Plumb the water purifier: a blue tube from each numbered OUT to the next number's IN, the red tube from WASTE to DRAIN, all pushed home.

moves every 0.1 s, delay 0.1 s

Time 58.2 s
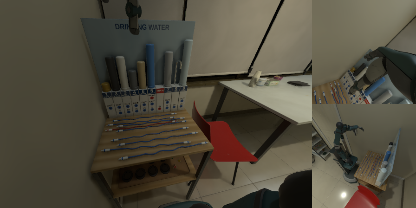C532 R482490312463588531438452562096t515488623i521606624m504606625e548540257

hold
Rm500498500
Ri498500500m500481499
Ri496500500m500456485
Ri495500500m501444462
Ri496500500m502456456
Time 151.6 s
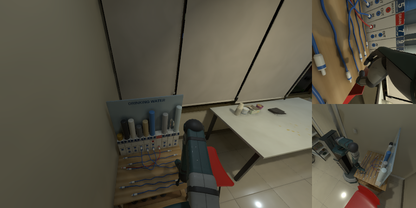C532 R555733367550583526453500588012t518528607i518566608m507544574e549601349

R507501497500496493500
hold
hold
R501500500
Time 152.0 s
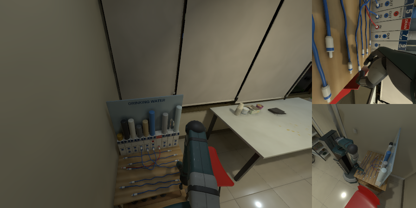C532 R559733365557577530447506585012t518528607i518566608m507544574e551603349

hold
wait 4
R503504507501502502500
R506508515502504503500
R509511520503506505500
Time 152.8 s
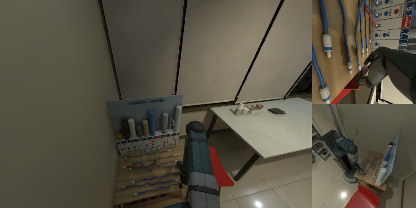C532 R560734367556577530449504586012t518528607i518566608m507544574e552603349

R510512522503507505500
R510512521503506505500
R509511519503506504500
R506512514502504503500
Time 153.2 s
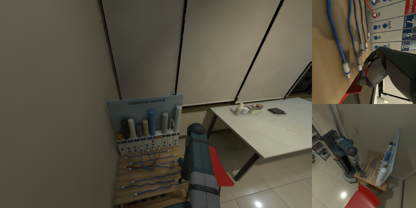C532 R564739376553580528457497590012t518528607i518566608m507544574e554608349

R503513508501502502500
R501511503501501501500
R500507501
R500504500
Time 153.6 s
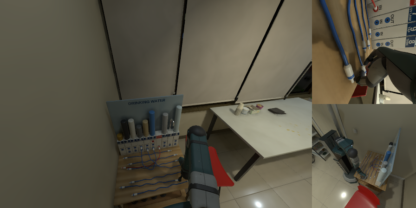C532 R566744380552581528460494592011t517528606i518566608m507544574e555613350

hold
hold
Rt501502501i500495500
hold
Rt501502501i500495500
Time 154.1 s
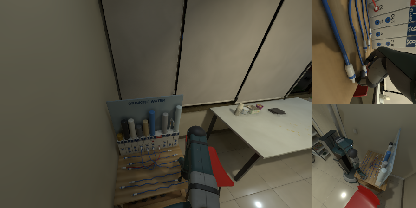C532 R566745380552581528460494592010t516529605i518565608m507544574e555614350

Rt501503501i500495500
Ri501495500
Rt502503500i501495500
Rt502503500i501495500
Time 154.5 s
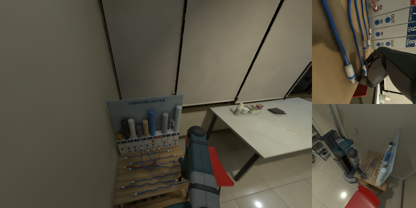C532 R566744380552581528460494592004t516532606i518559608m507544574e555614350

Rt501499500i500499500
Rt502505497i501494497m500500499
Rt502512494i502488493m500500497
R500501499t503517491i503484490
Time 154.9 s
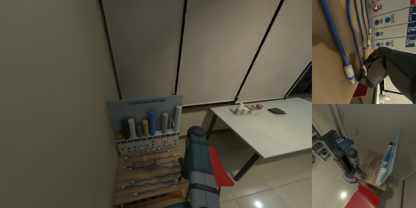C532 R566744380552581528460494592002t517533605i519557607m507544573e555614350

R500497499m500500497
R499492499t503517491i504484490m500500497
R497485500499498499500t502513494i502487493m500500497
R492479502497495498500t501509496i501491495m500500497
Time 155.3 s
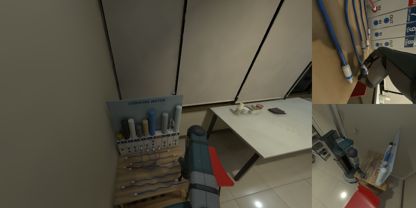C532 R565742379552581528460494591001t517535605i519556607m507544569e555612350

R480478506494489495500t501507497i501492496m500500497
R469479510491483492500m500500497
R458480513488477489500m500500497
R450481514486473488500t501508496i502491495m500500497
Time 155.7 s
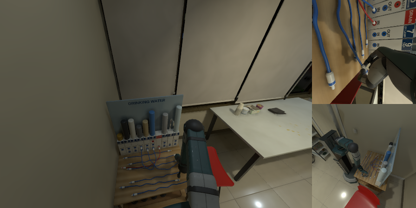C532 R555733383554579530443508582001t517534606i518557608m507544566e548601349

R446486515486471487500t501510495i502489494
R444491516486470487500t502512494i503488492m500501498
R442494516487470487500t502513493i503486491
R442494516488470488500t502515492i503485490
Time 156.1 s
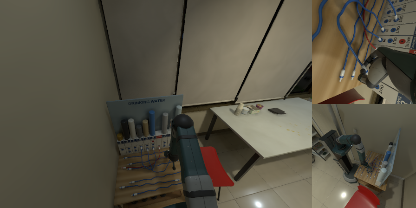C532 R533727390555574538419536546001t517535606i518557608m507545563e532589345

R442494515488470488500t502517491i504483489
R444495514488470488500
R449496513490473490500
R456496511492478492500
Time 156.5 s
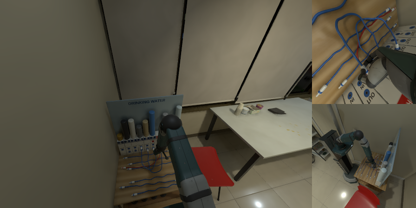C532 R512725396550572548416554506001t516535606i519556608m507545563e517588342

R466497511494483494500
R475498511495488496500
R485499511497494498500
R492499509
